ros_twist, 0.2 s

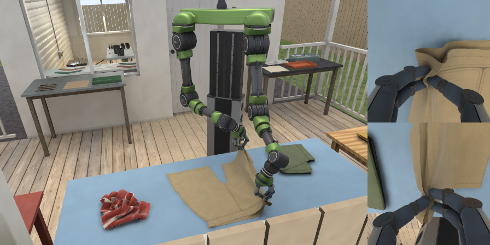R 185 208 945, -15 19 -97, 57 -79 -24, 0, tips 0 -6 141, 12 9 144, -12 8 144. L 508 412 879, -7 9 -99, 54 -83 -11, 0, tips 0 6 141, 12 -8 144, -12 -8 144. Base. Camera 1614 518 1857, -80 -40 -45, -43 90 -4

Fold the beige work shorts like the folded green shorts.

right_twist: {linear: {x: 0.058, y: -0.070, z: 0.045}, angular: {x: 0.11, y: 0.09, z: 0.02}}
right_gripper: {position: 0.000}
right_thumb: {thumb_x: 0.000, thumb_y: 0.000, thumb_z: 0.000}
right_index: {index_x: 0.000, index_y: 0.000, index_z: 0.000}
right_middle: {middle_x: 0.000, middle_y: 0.000, middle_z: 0.000}
left_twist: {linear: {x: 0.014, y: -0.013, z: 0.017}, angular: {x: 0.06, y: 0.00, z: 0.05}}
left_gripper: {position: 0.000}
left_thumb: {thumb_x: 0.000, thumb_y: 0.000, thumb_z: 0.000}
left_index: {index_x: 0.000, index_y: 0.000, index_z: 0.000}
left_middle: {middle_x: 0.000, middle_y: 0.000, middle_z: 0.000}
cmd_vel: {linear: {x: 0.000, y: 0.000}, angular: {z: 0.00}}
